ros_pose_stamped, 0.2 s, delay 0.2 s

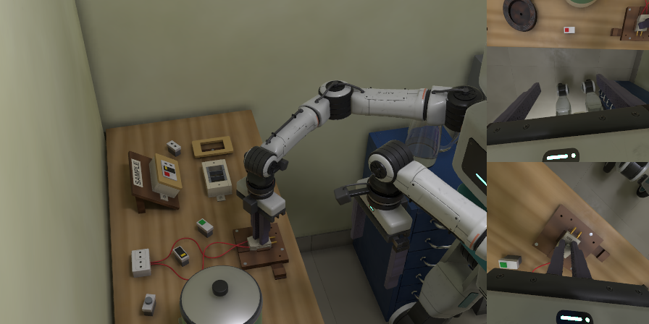R 558 -291 44, 0 0 -100, -35 94 0, 15. L 440 30 269, 0 0 -100, 0 -100 0, 128. Camera 957 712 1259, -25 -70 -66, -94 35 -2
right_pose: {position: {x: 0.5578, y: -0.2909, z: 0.0435}, orientation: {x: -0.180, y: 0.984, z: -0.001, w: 0.001}}
right_gripper: {position: 0.0147}
left_pose: {position: {x: 0.4396, y: 0.0301, z: 0.2692}, orientation: {x: 1.000, y: 0.000, z: 0.000, w: 0.000}}
left_gripper: {position: 0.1280}

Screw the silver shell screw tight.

right_gripper: {position: 0.0000}
left_pose: {position: {x: 0.4397, y: 0.0299, z: 0.2692}, orientation: {x: 1.000, y: 0.000, z: 0.000, w: 0.000}}
